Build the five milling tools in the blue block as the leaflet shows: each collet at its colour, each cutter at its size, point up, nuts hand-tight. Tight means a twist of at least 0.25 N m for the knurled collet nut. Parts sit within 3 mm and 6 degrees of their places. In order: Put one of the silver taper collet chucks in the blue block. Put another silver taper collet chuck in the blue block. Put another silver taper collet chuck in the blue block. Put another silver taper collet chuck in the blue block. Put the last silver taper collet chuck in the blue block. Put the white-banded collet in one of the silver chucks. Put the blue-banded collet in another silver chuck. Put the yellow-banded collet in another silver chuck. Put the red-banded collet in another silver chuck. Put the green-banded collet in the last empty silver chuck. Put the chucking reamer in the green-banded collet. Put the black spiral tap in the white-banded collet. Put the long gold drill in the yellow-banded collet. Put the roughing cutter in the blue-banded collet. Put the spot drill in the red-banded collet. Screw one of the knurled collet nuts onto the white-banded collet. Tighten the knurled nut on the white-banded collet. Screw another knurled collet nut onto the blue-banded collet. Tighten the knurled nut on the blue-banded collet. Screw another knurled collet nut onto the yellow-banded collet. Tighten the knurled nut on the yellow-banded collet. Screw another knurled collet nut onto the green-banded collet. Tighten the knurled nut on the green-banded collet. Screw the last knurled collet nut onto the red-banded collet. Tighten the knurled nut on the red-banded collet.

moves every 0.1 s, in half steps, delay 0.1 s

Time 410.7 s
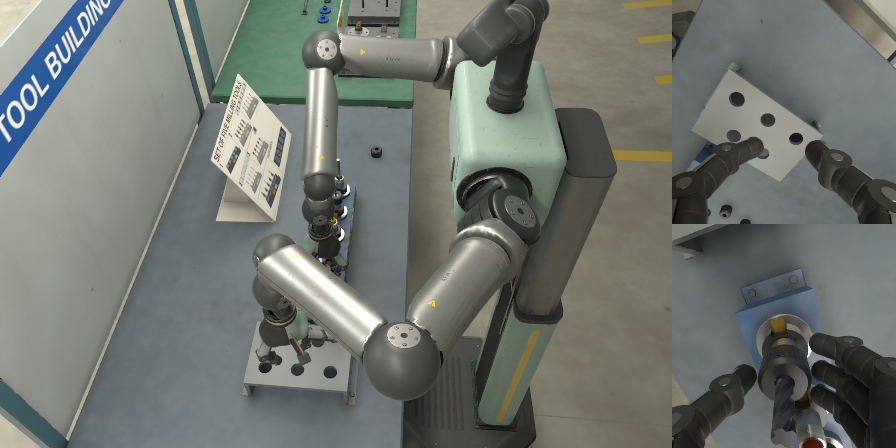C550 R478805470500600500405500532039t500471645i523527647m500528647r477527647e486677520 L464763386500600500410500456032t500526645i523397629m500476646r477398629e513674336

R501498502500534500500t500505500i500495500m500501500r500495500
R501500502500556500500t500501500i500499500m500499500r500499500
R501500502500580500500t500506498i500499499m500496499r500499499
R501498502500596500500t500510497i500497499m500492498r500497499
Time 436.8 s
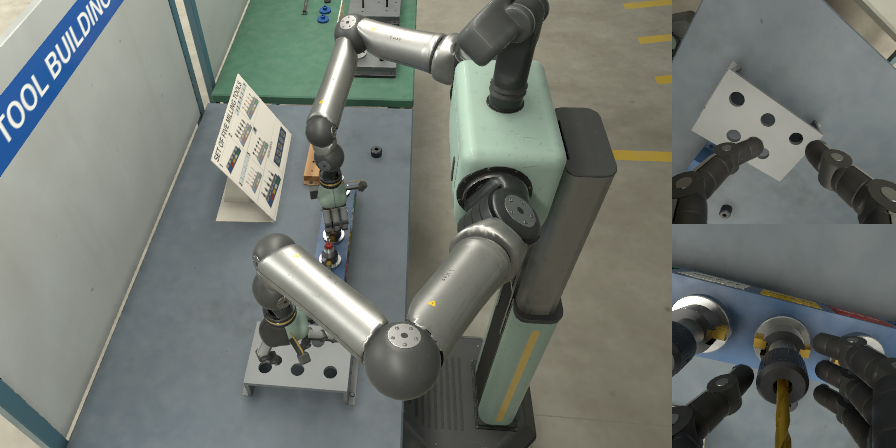C550 R484805513500600500532500405047t500467645i523530647m500532647r477530647e502699576 L464763386500600500410500456032t500526645i523397629m500476646r477398629e514674336

R502498500500388502500e494478492
R502498500500390502500
R502500500500390500500
R502500500502390500500
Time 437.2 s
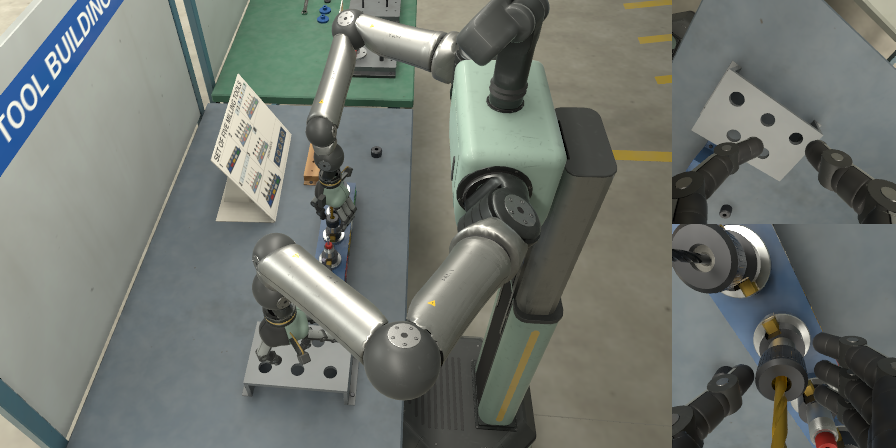C550 R483805513500600500592500461047t500467645i523531647m500531647r477531646e501695574 L464763386500600500410500456032t500526645i523397629m500476646r477398629e514674336

R502498500500388502500e491478486
R502498500500388502500
R502498500500388502500
R504498501500388502500e497492495
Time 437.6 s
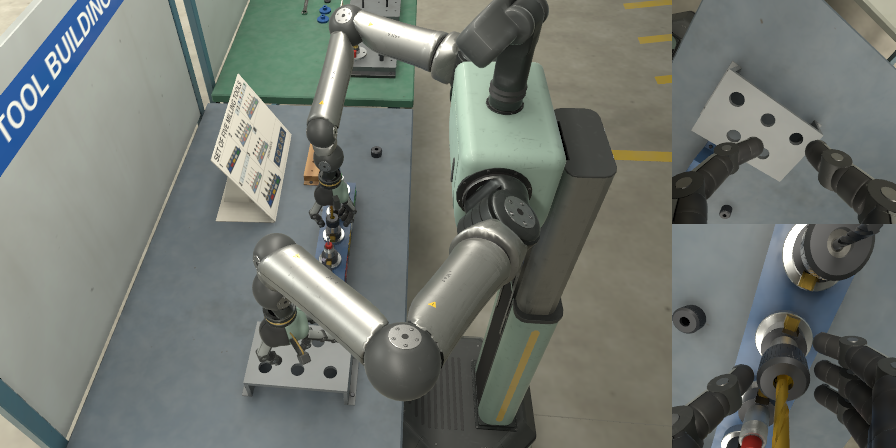C550 R483805513500600500591500542046t500467645i523531647m500531647r477531646e499691572 L464763386500600500410500456032t500526645i523397629m500476646r477398629e514675335

R503498503501388502500e499504498
R502500500501390502500
R502500500500388500500e497500495
R502498500500388500500e500504500
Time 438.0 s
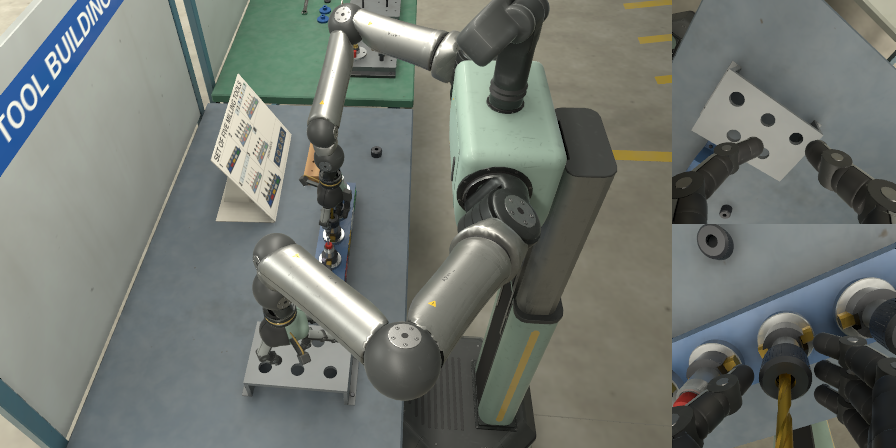C550 R483805513499600500530500595046t500467645i523531647m500531647r477531646e499690571 L464763386500600500410500456032t500526645i523397629m500476646r477398629e514675335

R503498503500390502500
R503500503500388502500
R502498500501392502500
R502498500502412500500e491478486
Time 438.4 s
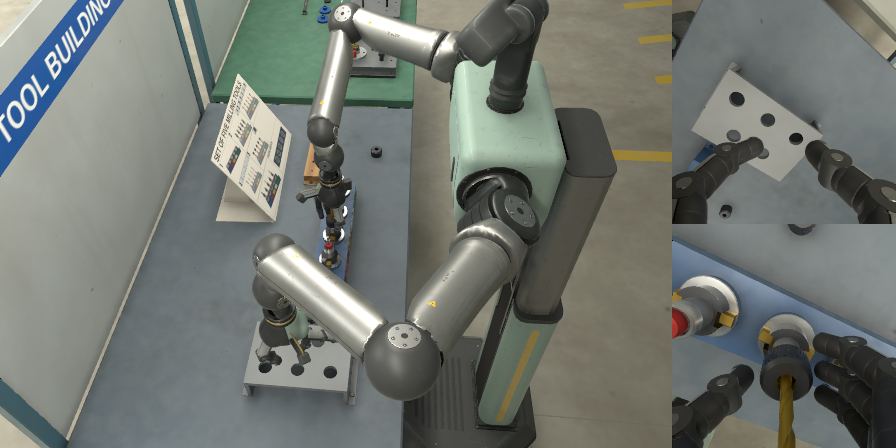C550 R483805513500600500450500587046t500467645i523531647m500531647r477531646e499689571 L464763386500600500410500456032t500526645i523397629m500476646r477398629e514674335

R502498500500438500500
R502500500500468500500
R504500501
hold
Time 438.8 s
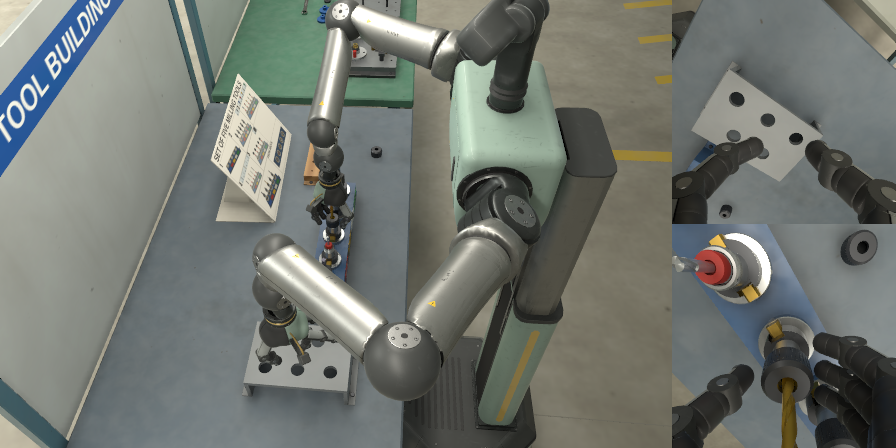C550 R483805513500600500415500552046t500467645i523531647m500531647r477531646e497686569 L464763386500600500410500456032t500526645i523397629m500476646r477398629e514674336

hold
R501498504t500504500i500496500m500497500r500497500
Rt500506500i500494500m500493500r500493500
R503500505500504500500m500490500r500490500
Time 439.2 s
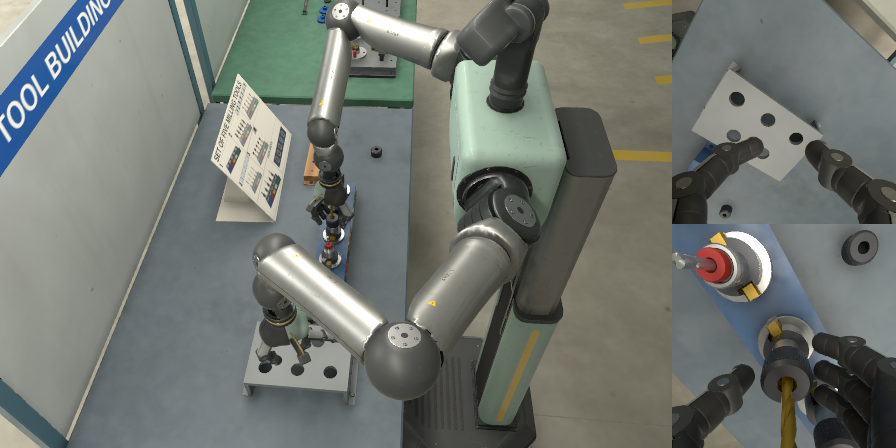C550 R483805513500600500415500553042t500470645i523528647m500529647r477529646e498686569 L464763386500600500410500456032t500526645i523397629m500476646r477398629e514674336

R503500503500510500500t500506500i500494500m500495500r500495500
R504500501500532500500t500506500i500495500m500501500r500495500
R504500501498558500500t500503499i500499499m500498499r500499500
R501498502498582500500t500507498i500498499m500494499r500498500
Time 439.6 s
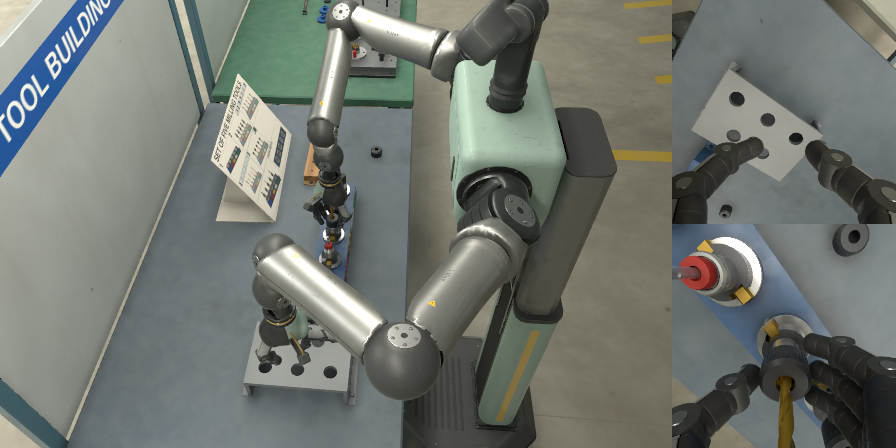C550 R484805513500600500425500566035t500474645i523522647m500527647r477522646e498686570 L464763386500600500410500456032t500526645i523397629m500476646r477398629e514674335

R501498502500600500500t500510496i500496498m500490497r500496498
R500498502500608500500t500512496m500490498e503518505
R500498502500606500500t500513496i500495499m500490498r500495499
R501498502500606500500
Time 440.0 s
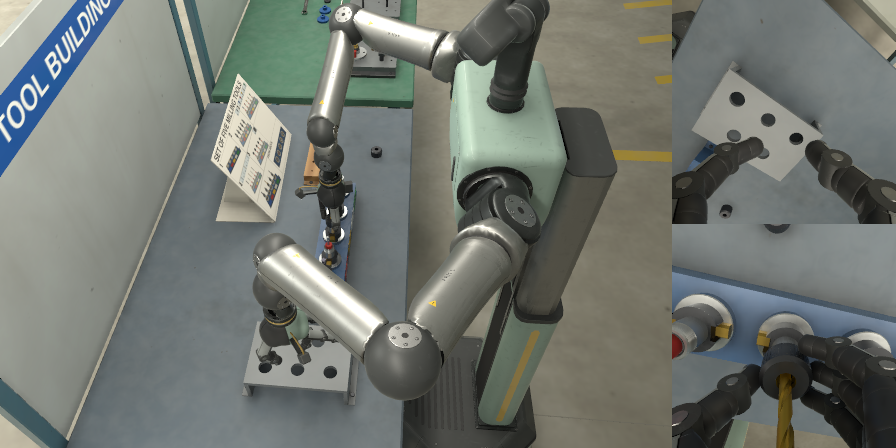C550 R483805513500600500490500599033t500476645i523519645m500526647r477519645e499690572 L464763386500600500410500456032t500526645i523397629m500476646r477398629e514674335

R501498502500608500500m500488497
R501500504498610500500i500497500m500487497e505516505
R503500505498608500500
R503498505500608498500
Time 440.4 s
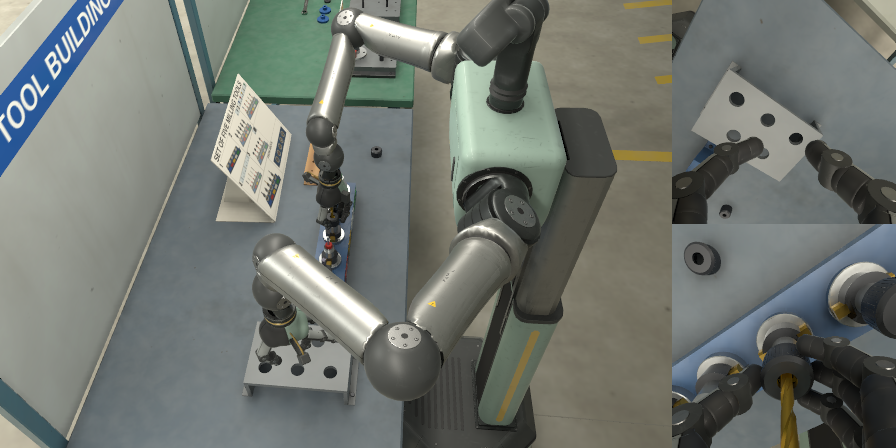C550 R483805513499600500565501576032t500476645i523518645m500527647r477516645e501694574 L464763386500600500410500456032t500526645i523397629m500476646r477398629e514674335

R503500505500608498500
R505500505498608500500
R505500503498608500500e506514508
R505500503500610498500
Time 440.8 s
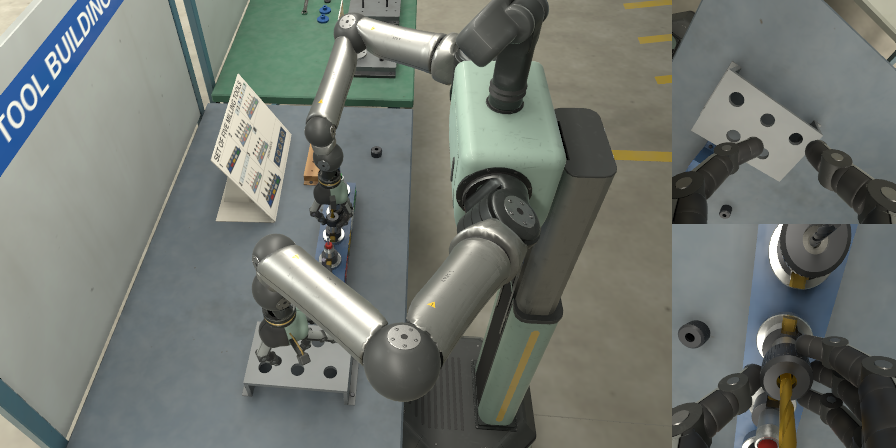C550 R483805513499600500600501506032t500476645i523518646m500526647r477516645e502699576 L464763386500600500410500456032t500526645i523397629m500476646r477398629e514674335

R505500503500606498500
R507500504499608498500
R507500504498608500500e507514506
R508500502500608500500
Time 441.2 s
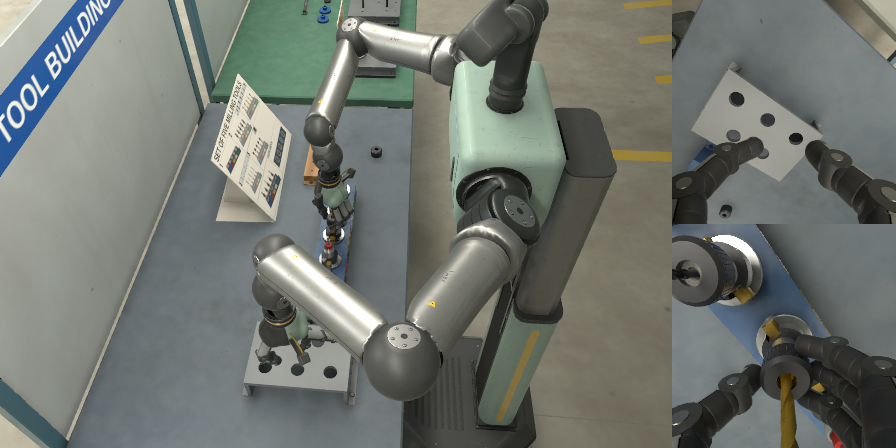C550 R483805513500600500573500432033t500476645i523518646m500526647r477516645e503702577 L463763386500600500410500456032t500526645i523397629m500476646r477398629e514674335

R508500502500608498500
R506500501499608498500e502510500
R506500499498608500500e497492497
R506500499500608500500
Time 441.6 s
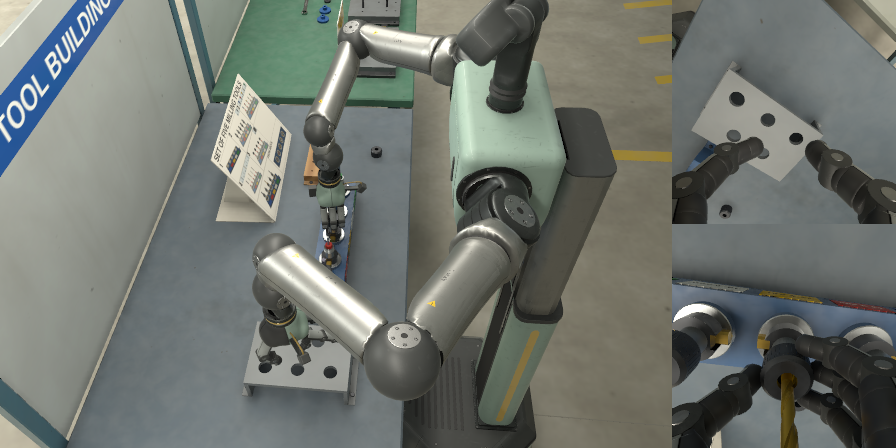C550 R483805514500600500502500400033t500476645i523518646m500526647r477516645e504705578 L464763386500600500410500456032t500526645i523397629m500476646r477398629e514674335

R506500499500608498500
R506498499499610498500e500508498
R504498499498608500500e495490495
R504500499498608500500
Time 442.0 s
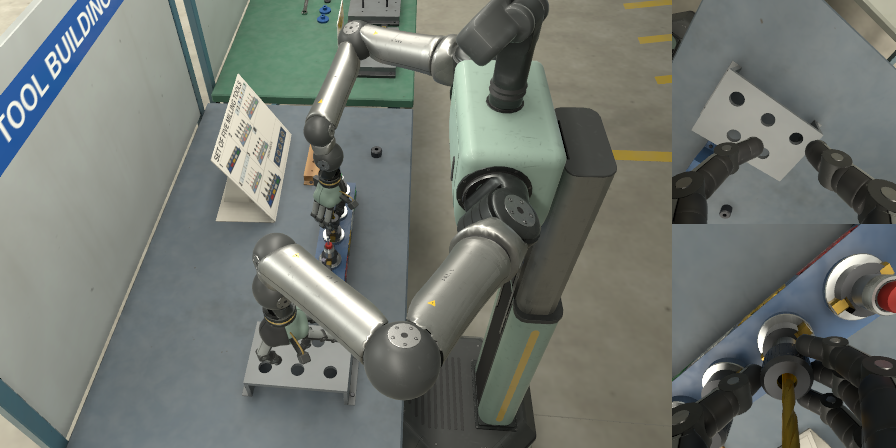C550 R483805514500600500428500431033t500476645i523518646m500527647r477516645e505705578 L464763386500600500410500456032t500526645i523397629m500476646r477398629e514674335

R504498499498602500500e502506500
R502498500500586500500
R502498500500562500500i500497499
R502498500500534500500t500509498i500498499m500488497
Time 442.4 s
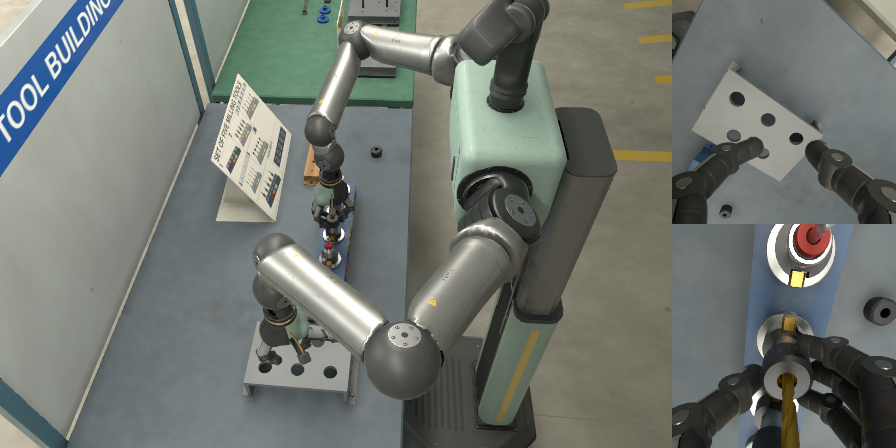C550 R484805514500600500400500491032t500476645i523518646m500526647r477516645e505705578 L464763386500600500410500456032t500526645i523397629m500476646r477398629e514674335

Rt500507498i500499499m500489497r500501500
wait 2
Rt500509497i500498499
Rt500508498m500490498
R500498500
Ri500499500
hold
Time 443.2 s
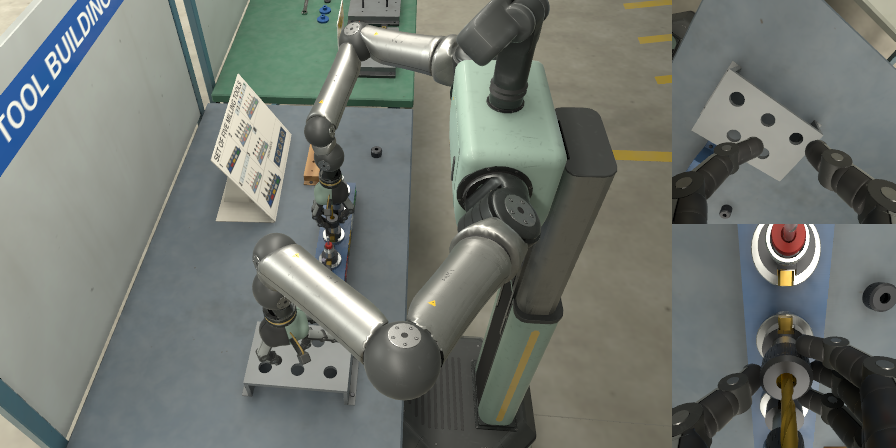C550 R483805513500600500400500501033t500476645i523518645m500526647r477517645e505706578 L464763386500600500410500456032t500526645i523397629m500476646r477398629e514674336

Rt500509497i500498499
Rt500511497m500489497r500499500
Rt500509497i500498499m500491498
Rt500503499i500499500m500497499
R502498500500496500500t500499500i500501500m500501500r500501500
R502498500500482500500r500502500
R502498500500464500500t500499500i500502500m500501500
R502498500500440500500t500499500i500502500m500501500r500502500e495488497
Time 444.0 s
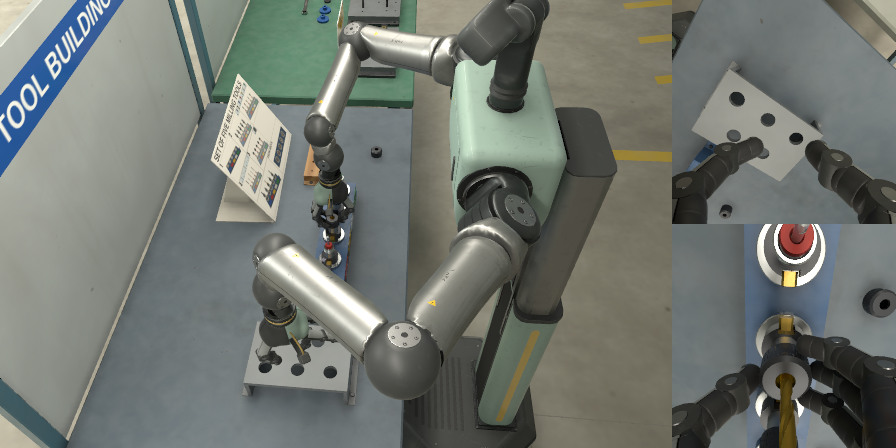C550 R483805513500600500400500492036t500474645i523518645m500527647r477517645e505706578 L464763386500600500410500456032t500526645i523397629m500476646r477398629e514674336

R502498500500416500500t500497500i500504500m500503500r500504500
R502500500500404500500t500493500i500509501m500506500r500510501
R504500501500400502500t500493499i500510501r500511501e495486495
R503498503500398502500t500496499i500508501m500502499r500509501
